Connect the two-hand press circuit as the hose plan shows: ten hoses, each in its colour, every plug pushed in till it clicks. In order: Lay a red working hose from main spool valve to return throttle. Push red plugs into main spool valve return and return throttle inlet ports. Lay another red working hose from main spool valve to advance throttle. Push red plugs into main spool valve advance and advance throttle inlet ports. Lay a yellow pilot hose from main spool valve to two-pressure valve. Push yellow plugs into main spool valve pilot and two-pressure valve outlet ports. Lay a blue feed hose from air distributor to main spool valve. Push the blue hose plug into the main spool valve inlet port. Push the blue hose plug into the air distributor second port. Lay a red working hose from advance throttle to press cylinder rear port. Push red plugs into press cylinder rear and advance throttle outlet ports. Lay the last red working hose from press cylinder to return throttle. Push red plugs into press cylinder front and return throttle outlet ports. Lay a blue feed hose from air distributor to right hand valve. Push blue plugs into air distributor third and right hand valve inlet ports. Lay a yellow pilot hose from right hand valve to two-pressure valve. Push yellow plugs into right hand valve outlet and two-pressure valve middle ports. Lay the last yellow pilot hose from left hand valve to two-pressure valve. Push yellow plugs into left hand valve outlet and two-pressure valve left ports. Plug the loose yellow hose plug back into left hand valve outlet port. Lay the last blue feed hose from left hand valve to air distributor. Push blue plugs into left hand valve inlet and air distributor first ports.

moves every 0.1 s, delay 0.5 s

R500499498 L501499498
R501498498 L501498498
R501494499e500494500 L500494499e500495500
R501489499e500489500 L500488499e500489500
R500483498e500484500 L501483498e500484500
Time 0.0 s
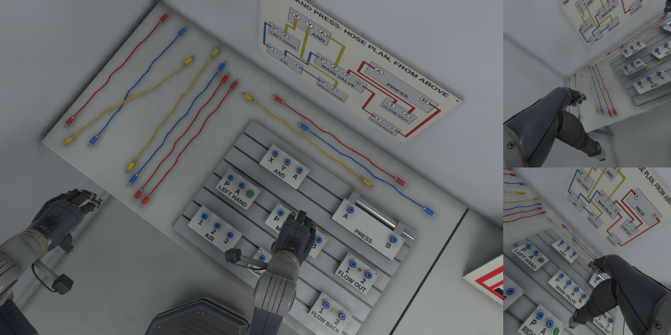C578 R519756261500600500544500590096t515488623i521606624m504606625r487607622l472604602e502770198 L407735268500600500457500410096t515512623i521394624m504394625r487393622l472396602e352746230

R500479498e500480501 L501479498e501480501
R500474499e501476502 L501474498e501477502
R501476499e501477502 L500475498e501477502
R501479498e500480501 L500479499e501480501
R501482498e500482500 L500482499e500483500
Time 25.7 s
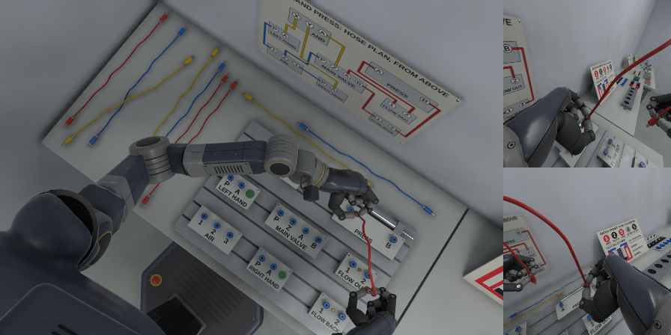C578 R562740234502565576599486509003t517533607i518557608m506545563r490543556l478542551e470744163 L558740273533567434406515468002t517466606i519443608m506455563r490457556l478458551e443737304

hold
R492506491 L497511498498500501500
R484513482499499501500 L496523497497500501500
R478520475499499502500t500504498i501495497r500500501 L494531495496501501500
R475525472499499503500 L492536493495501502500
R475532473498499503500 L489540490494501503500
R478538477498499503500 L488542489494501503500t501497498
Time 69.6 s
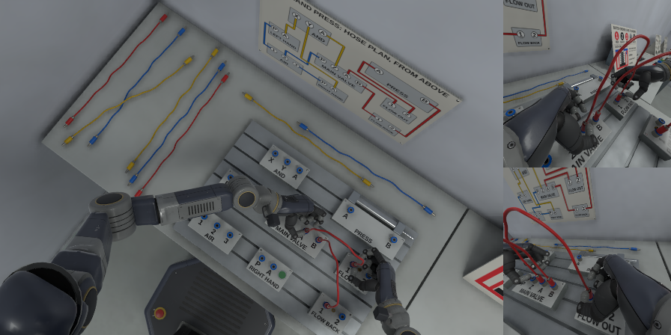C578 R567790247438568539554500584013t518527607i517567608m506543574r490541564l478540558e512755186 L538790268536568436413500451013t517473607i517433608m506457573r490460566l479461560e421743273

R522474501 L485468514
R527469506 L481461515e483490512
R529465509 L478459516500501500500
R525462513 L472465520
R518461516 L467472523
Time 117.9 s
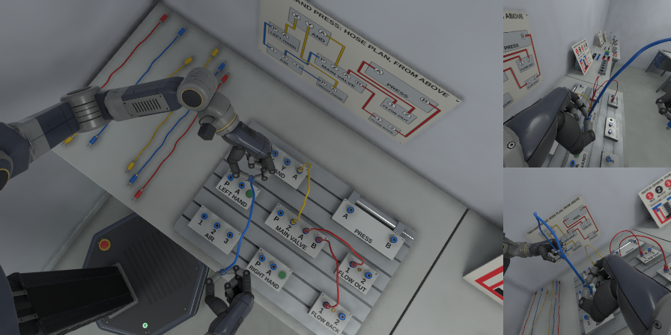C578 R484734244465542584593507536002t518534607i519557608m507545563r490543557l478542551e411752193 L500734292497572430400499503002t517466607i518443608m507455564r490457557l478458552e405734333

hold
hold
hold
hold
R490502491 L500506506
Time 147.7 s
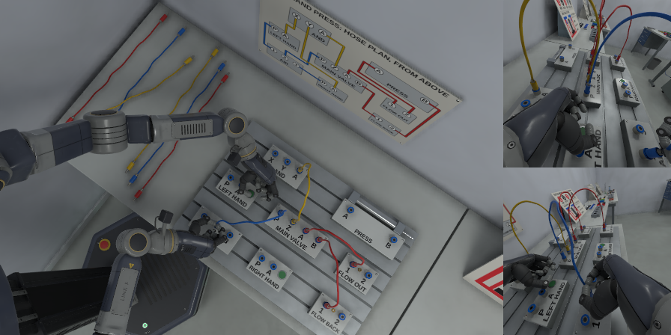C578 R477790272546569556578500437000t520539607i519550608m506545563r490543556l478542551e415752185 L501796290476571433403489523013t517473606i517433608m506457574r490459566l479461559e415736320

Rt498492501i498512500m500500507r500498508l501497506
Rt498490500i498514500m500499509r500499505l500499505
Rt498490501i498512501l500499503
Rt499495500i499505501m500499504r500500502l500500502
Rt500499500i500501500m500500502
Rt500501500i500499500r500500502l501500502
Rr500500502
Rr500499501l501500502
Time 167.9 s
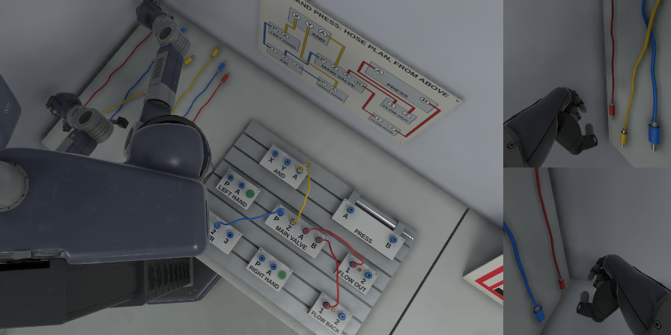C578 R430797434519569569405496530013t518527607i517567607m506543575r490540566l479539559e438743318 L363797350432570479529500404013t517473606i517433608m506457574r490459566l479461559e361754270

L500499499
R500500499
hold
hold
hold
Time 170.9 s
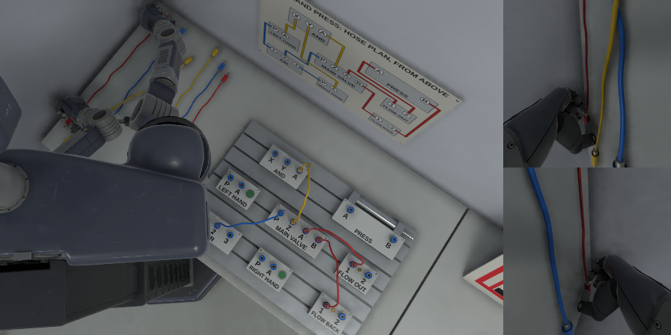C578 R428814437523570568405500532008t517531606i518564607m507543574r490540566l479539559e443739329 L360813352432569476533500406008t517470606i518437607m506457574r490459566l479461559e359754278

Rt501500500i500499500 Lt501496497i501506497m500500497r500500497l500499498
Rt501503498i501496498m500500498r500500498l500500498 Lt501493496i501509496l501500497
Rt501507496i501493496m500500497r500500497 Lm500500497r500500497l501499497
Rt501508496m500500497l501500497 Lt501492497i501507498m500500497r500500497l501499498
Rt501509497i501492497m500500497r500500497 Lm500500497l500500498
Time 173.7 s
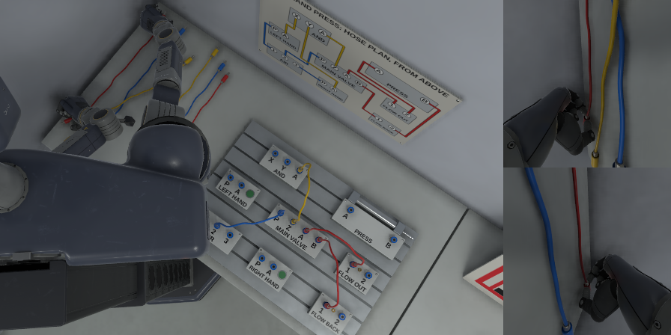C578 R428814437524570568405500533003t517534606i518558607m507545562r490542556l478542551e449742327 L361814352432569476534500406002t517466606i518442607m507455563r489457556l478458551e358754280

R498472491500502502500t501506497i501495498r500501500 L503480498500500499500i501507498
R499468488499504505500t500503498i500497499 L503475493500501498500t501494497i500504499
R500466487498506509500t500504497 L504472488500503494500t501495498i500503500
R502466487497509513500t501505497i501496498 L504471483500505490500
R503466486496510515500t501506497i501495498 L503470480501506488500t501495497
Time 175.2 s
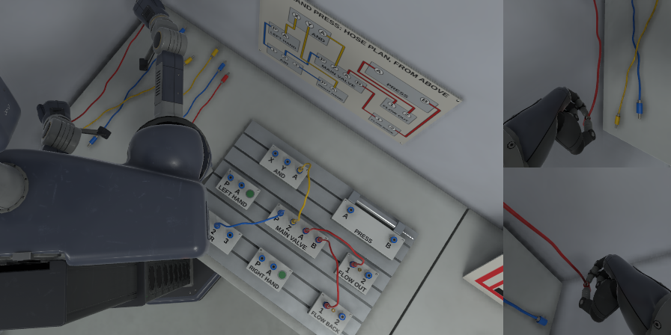C578 R432777419508583555428467561002t518534606i520558608m507545562r490543556l478542551e451752300 L368781337458590487514492401002t518465606i519442608m507455563r489457556l478458551e366744245

R522483474496511515500 L525482515500506487500
R522484474496510515500 L525482516500506487500i501504498
R522484474496510515500t502509495 L525482516500507487500
R522484474496510515500t502510495i502491495e533493474 L525482516500507487500
R522484474496510515500t501510495e531491473 L524483516500506487500t501495497i501505497
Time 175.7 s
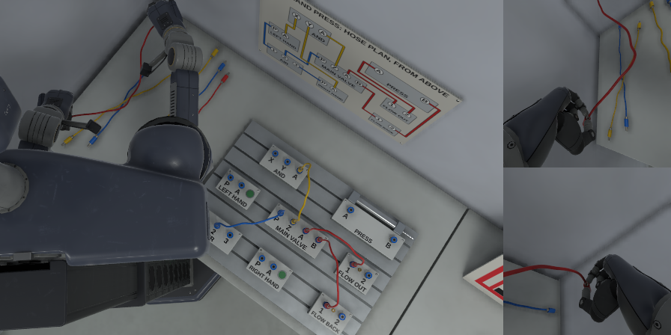C578 R442766406493587548453455576002t517534606i518558608m507545562r490543556l478542551e463754287 L382768342480598491498491400002t518466606i518442608m507455563r489457556l478458551e365750257

R522484474497510514500e524489472 L524483516500506486500t501496498i500504498
R522485473497510515500 L525482516500506486500t501495498i501505497
R521485473496510515500 L525482516501506486500t501494497i501506497
R521485474496510515500 L524483516501507487500t501493496i501507496
R521484474496510515500 L524483517500507487500t501492496i501508496
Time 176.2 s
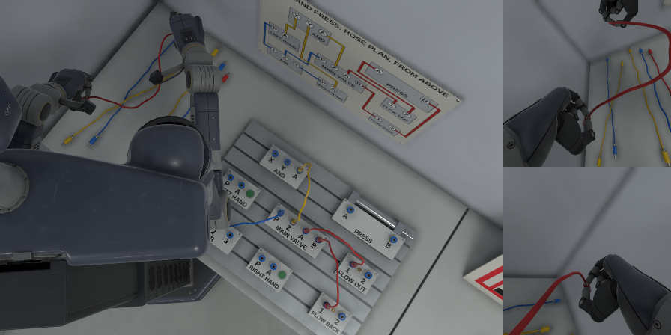C578 R454757391477586545483451586002t518534606i518557608m507545562r490543556l478542551e480751273 L397758351503600492484493402002t518466606i519442608m507455563r489457556l478458551e359754280

R521485474496510514500t501509496i501492496 L524483516500506486500t501491495i501508495
R520486475496510514500t501510495i501491495 L523484515501506486500e494494519
R519487477496510515500 L521485514501507487500
R517488479496510515500t501509496i501492496 L518487513501506487500
R515489481497509514500t501508496i501493496 L516489511500506487500
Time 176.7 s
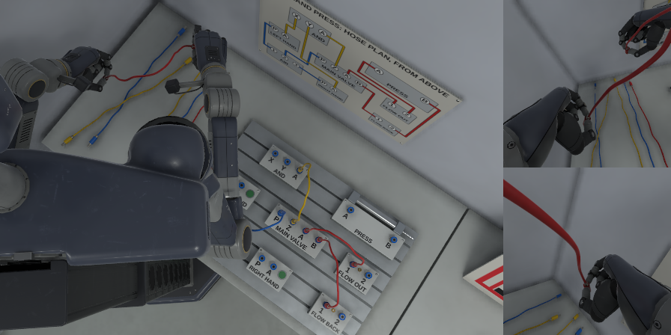C578 R466748377462581545514457589002t517534606i519557608m507545562r490543556l478542551e487743256 L412749361527596491470499405002t518466606i519442608m507455563r489457556l478458551e354752298

R512491484497508512500t501505498i501496498 L513490509500505489500
R510493487498507510500 L511491508501504491500
R506496492499504505500m500500501 L507495504t500494497i501506497
Lt500496498i501504498
hold
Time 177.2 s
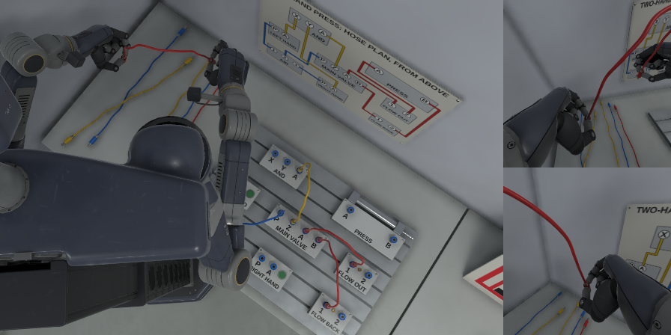C578 R476740365449571548542471586002t517534607i518557608m507545562r490543556l478542551e483735242 L425740369548587486459508409002t518466606i518442608m507455563r489457556l478458551e352750307

hold
hold
hold
L499500499
L498500499
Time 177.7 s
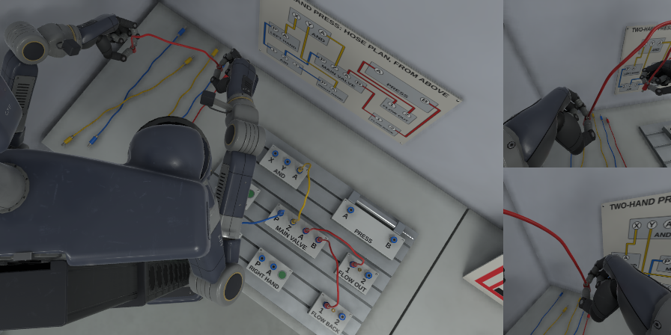C578 R480738361445566551552479583003t518534607i519558608m507545563r490543556l478542551e481733239 L429737372556581484456513411002t518466606i518442608m507455563r489457556l478458551e352749309

hold
hold
hold
B500500498
B499498492
B498496483
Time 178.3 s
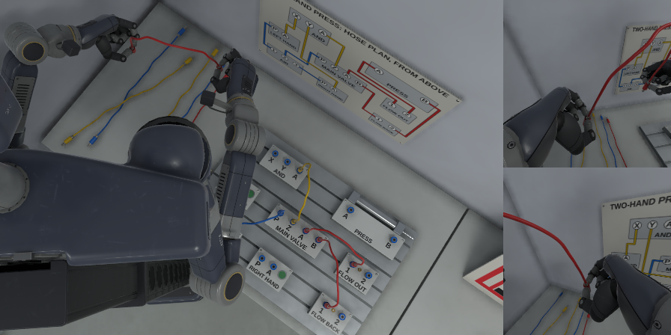C578 R480738361445566551552479583003t518534607i519558608m507545563r490543556l478542551e481733239 L429737372556581484456513411002t518466606i519442608m507455563r489457556l478458551e352749309

R501499498500500501500 B497494474
B496492466
R501500498 B495490458
B495488451
B494487444
B493486438
B492485433
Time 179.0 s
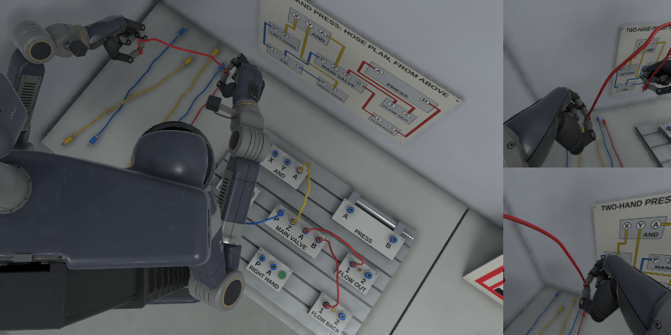C578 R487737356448566554557479579003t518534607i519558608m507545563r490543556l478542551e481733233 L437737370555581481451513414002t518466606i519442608m507455563r489457556l478458551e358749312

B492484428
B491483425
B490482422
B490482421
B491482420
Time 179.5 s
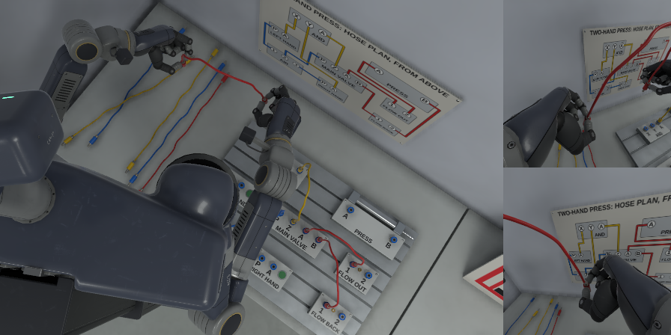C578 R512738335461566564573480566003t518534607i519558608m507545563r490543556l478542551e480733215 L466737360550581469433513426002t518466606i519442608m507455563r489457556l478458551e377749320

B491482420
B491482422
B491482425
B491483428
B492485432
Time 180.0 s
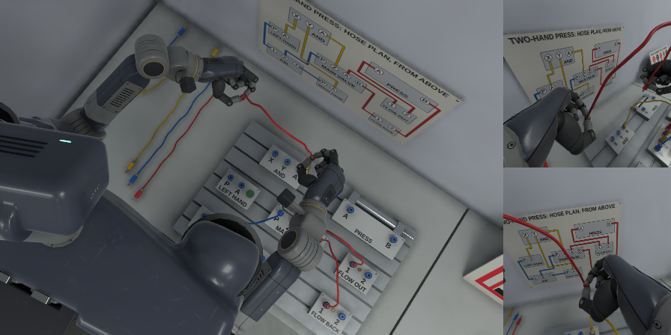C578 R538738298481566573589480541003t518534607i519558608m507545563r490543556l478542551e471733193 L501737335538581456415513449002t518466606i519442608m507455563r489457556l478458551e405749324

B493486437
B494487443
B494488450
B495490457
Lt500497499m500500501r500500501l501500501 B496492464
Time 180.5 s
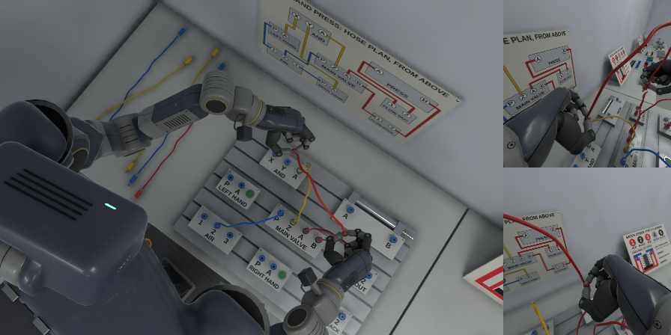C578 R552738256503566575597480514003t518534607i519558608m507545563r490543556l478542551e458733175 L527737302524581447404513476002t518466606i519442608m507455563r489457556l478458551e431749320

B497494473
B498496482
Lt500496498i501505497 B499498490
L498499501499500500500
hold
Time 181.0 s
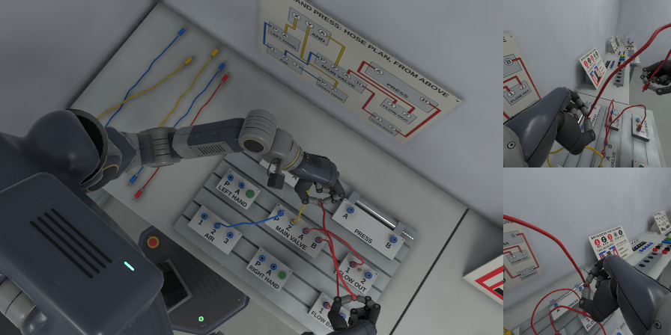C578 R554738226518566573598480494003t518534607i519558608m507545563r490543556l478542551e447733166 L539737276513581443401513496002t518466606i519442608m507455563r489457556l478458551e447749313

hold
L499500500
hold
hold
hold
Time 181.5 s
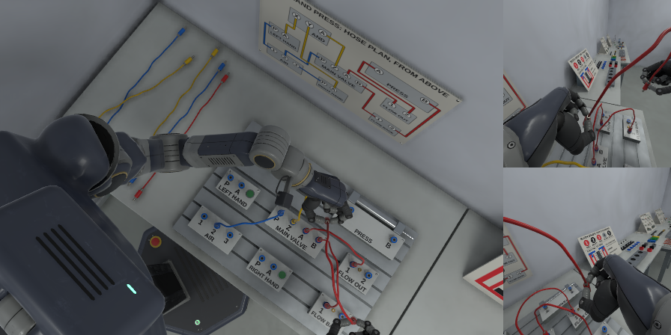C578 R553738219522566572597480489003t518534607i519558608m507545563r490543556l478542551e444733165 L541737270510581442401513501002t518466606i519443608m507455564r490457557l478458552e450749311

R509506506500500501500 L509507503498500501500
R520514513500500502500 L521516507495500502500
R528522518500499503500 L529525509494501503500
R531529520499499504500t501506497i501495497 L532531511494501504500t500495498
R529535520499500504500t501507497i501494497 L530537512493500504500r500500499
R524540519499501503500t501508496i501493496 L527541512493500503500t500494498i501506497m500500499l500500499
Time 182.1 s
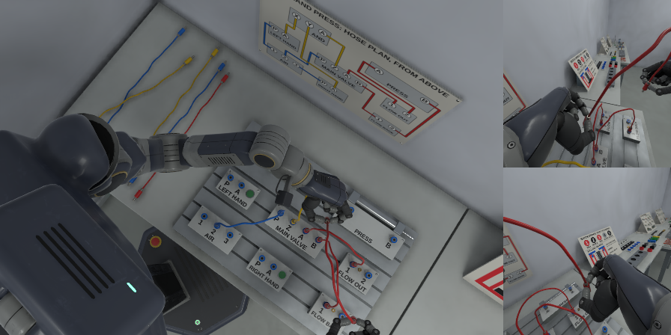C578 R553738219522566572597480489003t518534607i519558608m507545563r490543556l478542551e447735165 L541738270510581442401513501002t518466606i519443608m507455564r490457557l478458552e451749312

R518544517499500503500i501492496 L521544511494500503500t501493497i501507496
R514546515499500504500t501510495m500500499 L517546512494500503500t501492497i501508496r500499499
R511545513499500504500i502491495e512506510 L514545511494500503500t501491496i501509495
R509542511499500503500 L511541510495500502500t501490495i502510494
R507537509 L508535507497500501500
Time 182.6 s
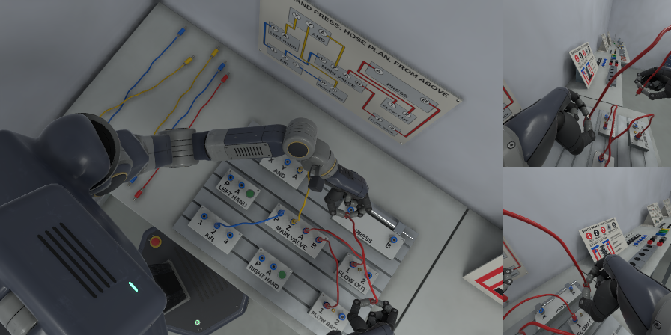C578 R569754230516568572599487491003t518534607i519557608m507545563r490543556l478542551e464748176 L558755275503573432400505501002t518466606i519443608m507455564r490457557l478458552e457746314

R505530507500500501500 L505530505498499501500
R503524503500499500500 L503523504498499500500
R501517501500499499500t501509496i501492496 L501517502
R500509500t501506497i500495497 L500508501499499500500
Rt501505498i500496498 Lt501492496i501508495
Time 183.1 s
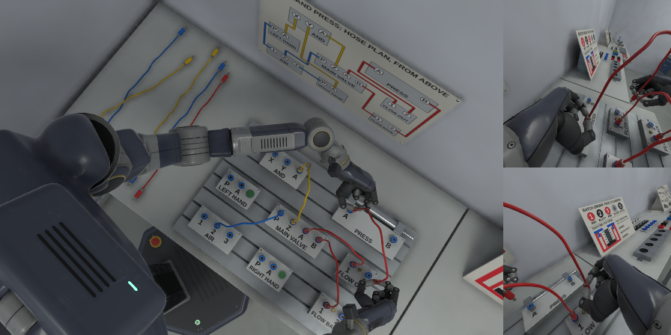C578 R577779238511570571599493492002t518534607i519557608m507545562r490543556l478542551e470751182 L566779281498565424400499502002t518466607i519443608m507455563r490457556l478458551e464743314

Rm500500501 Lt500495498i500506497
Li500505497
hold
hold
Lm500500501r500500501l500500501
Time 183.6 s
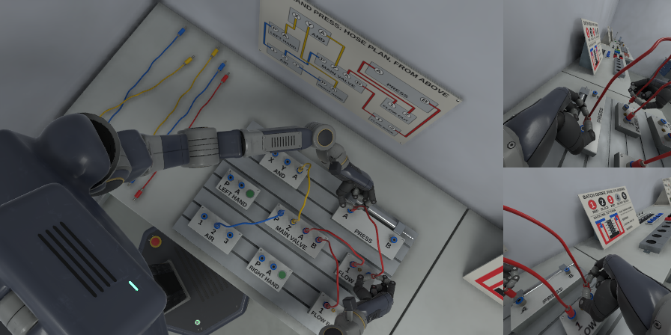C578 R578789239510569571600493493003t518534607i518557608m507545562r490543556l478542551e471752184 L568788282499563422400499501002t518466607i519443608m507455563r490457556l478458551e468741312

hold
hold
R498502500 L499501500
R498505501 L499503501
R499506501 L499505501
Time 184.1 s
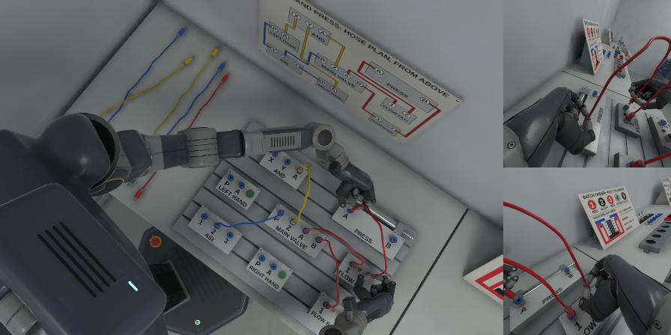C578 R578789239510570571599493493003t518534607i518557608m507545563r490543556l478542551e471752184 L568788282499563422400499501002t517466607i518443608m507455563r490457556l478458551e467741312

R499507501 L499507500
R499505500 L499505499503500499500
R499502499 L499502499507500499500
R499501499 L498501499506500500500
Lt500494497r500500499
Rt500506497i501495498 Lt500495498m500500499
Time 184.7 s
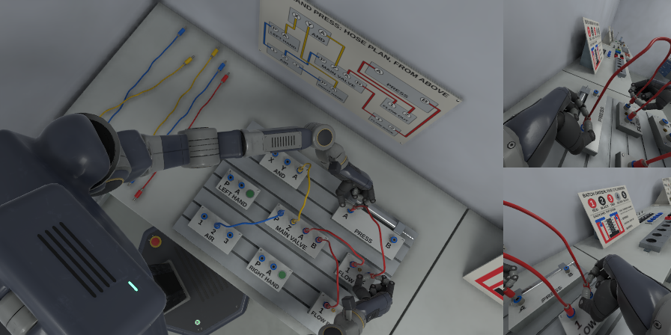C578 R578791239510570571599493493003t518534607i518557608m507545563r490543556l478542551e472752185 L568790282499563422400499501002t517466607i518443608m507455564r490457557l478458552e468741312

Rt500507496i501494497 Lt500494497i501506497l501500499
Rt500508496i501493497 Lt500493497i501507497
Rt500509495i501492496 Lt501492496i502508496
Rt500510495m500500499 Lt501491496
Ri502491495 Lt501490495i502509495
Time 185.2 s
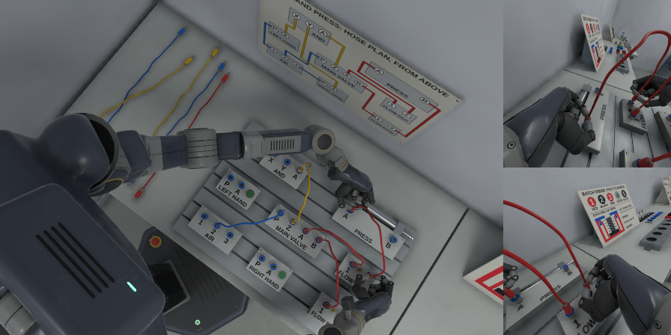C578 R578792239510569571599493493003t518534607i518557608m507545563r490543556l478542551e472752185 L568791282499568427400499501002t518466607i518443608m507455564r490457557l478458552e467741312

hold
hold
Rt501517490i503485491m500500501 L499500499t501483490i502515490m500500501r500500501l500501501
R499501499t503524484i505479485 L499500498t503476484i504521484
R499502500t503525483i505478484 L499501498t503475484i504522484
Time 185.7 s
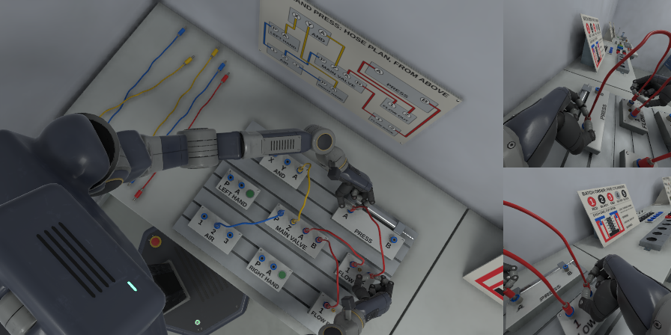C578 R578792239510570571599493493002t518534607i518557608m507545563r490543556l478542551e472752185 L568791282499568427400499501002t518466607i520443608m507455563r490457556l478458551e467742312

R499504500 L498503499t503475483i504522483m500500499r500500499
R499504500 L498504499l500499499
R499505500m500500499 L499504499i505522483
L499504499
hold
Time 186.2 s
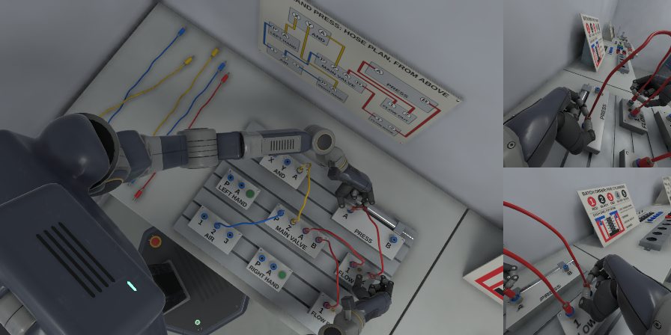C578 R578792239510569571599493493002t518534607i518557608m507545563r490543556l478542551e472752185 L568791282499568427400499501002t518466607i519443608m507455564r490457557l478459552e467742312

hold
hold
hold
hold
hold
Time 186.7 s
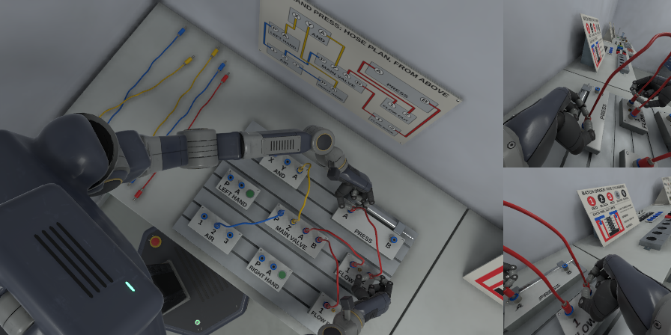C578 R578793239511569571599493492002t519534607i518557608m507545562r490543556l478542551e472752185 L568792282499568427400499501002t518466607i519443608m507455563r490457556l478458551e468741312

hold
hold
L498503499
L498505499
L498506499
R499502500 L498507499
L498508499
L498509499
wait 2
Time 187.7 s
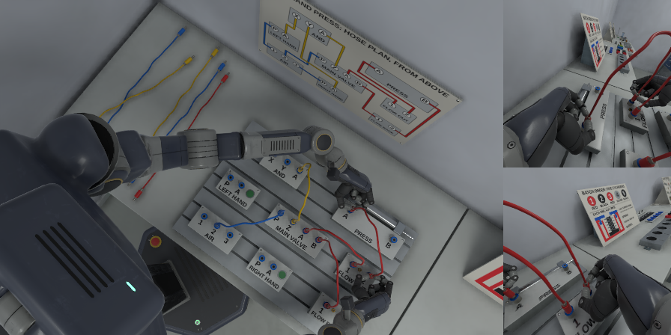C578 R578793239510570571599493493002t519534607i518557608m507545562r490543556l478542551e472752185 L568792282499568427400500501002t518466607i519443608m507455563r490457556l478458551e468741312

L497504499
L497501498
hold
hold
Rt501525482
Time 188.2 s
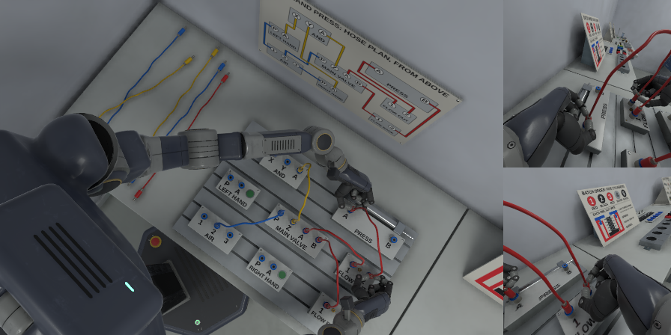C578 R578793239511569571599493492002t519534607i518557608m507545562r490543556l478542551e472752185 L568793282500568427400500500002t519466607i519443607m507455563r490457556l478458551e468741312

hold
hold
R499501500t501514492i503487493 L498501499t501486492i503512493
R499500500t501500500i500499500 L499500499t501500500i500501500
R499498500t500498500i500501500 Lt500502500i500499500
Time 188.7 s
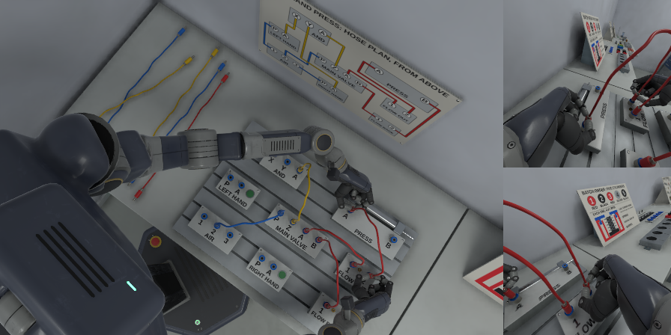C578 R578793239510570571599493493002t519534607i518557608m507545562r490543556l478542551e472752185 L568793282499568427400499501002t518466607i519443607m507455563r490457556l478458551e468742312

R499497500t500497500i500503500 Lt500503500i500497500
R499497500t500496500i499504500 Lt500504500i500496500
Rt500496500i499505500m500499503r500499502l500499501 Lt499504500i499494500m500501503r500501502l500501501
Rt499498500m500499506r500500504l501497503 Lt499502500i499496500m500501507r500503503l501503503
Rt499500499r500499504l501498505 Lm500502507r500502506l501501504
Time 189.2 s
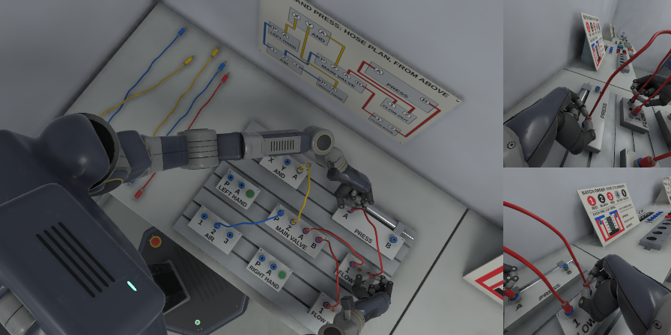C578 R578793239510570571599493493003t519534607i518557608m507545562r490543556l478542551e472752185 L568793282499568427400499501002t519466607i518443608m507455563r490457556l478458551e468742312

Rm500500506l500499503 Lm500501507r500501504l501501506
Rm500500506r500497504l500500502 Lt500499499m500500505
R498497500t500504500i501495500m500500506r500498506l500500504 L499498500t500495499i501504500m500499504r500500505l500501505
R498489501500500501500t500505500l501500504 L499489499i501505500
R499482502500500503500i501494500 L499482498t500496500
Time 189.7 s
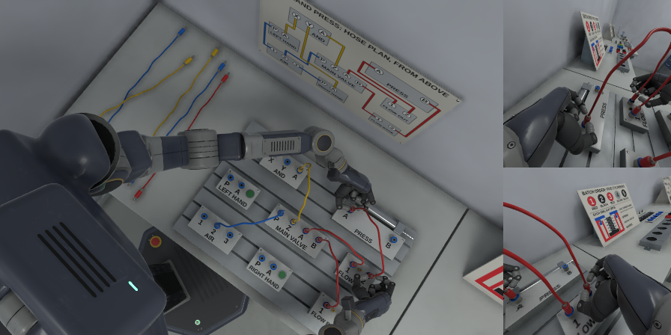C578 R578793239510570571599493493010t518529607i518563608m507544567r490543559l478540553e472752185 L568793282499568427400499501009t518471607i518436608m507456567r490459558l478460553e467742311

R499487502501500504500i501494500 L499486498500500499500t500498500i500505500e498500505
R499495500501500504500t500502500i500495500 Li500505500
R499499500500500503500i500494499 Lt499498500i500505500
R499500500t500502500i501495499 Lt500497500i501505500
R499502500t500503500i501495499 L499502499t500497500i501504500
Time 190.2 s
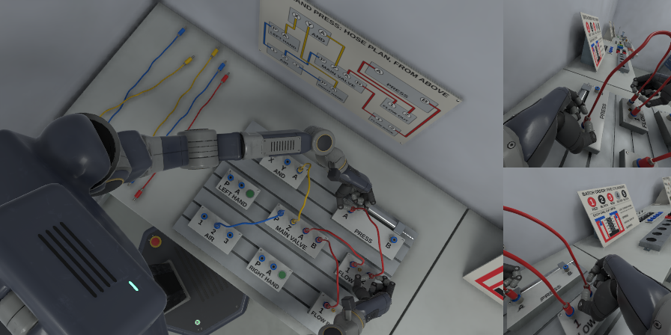C578 R578790239509570571600494493004t518533606i518559608m507544574r490540566l479539559e472752185 L568790281499568427400499501003t518467606i518440608m507456574r490460566l478461560e466742312

R499504500t500504500i501495499 L499504500t500497500i501505499
R499506501t500504500 L499506500t500497500i501505499
R500508501t500502498i500497498 L499508499t500499500i500502499
R500511500t500506497i501494496m500500497r500500498l500500499 L499509500t500497498i500503498m500500499r500500499l501500499
R500513500t501509495i502491494r500500497l500500497 L499511500t500493497i501506496m500500497r500500497l501500497
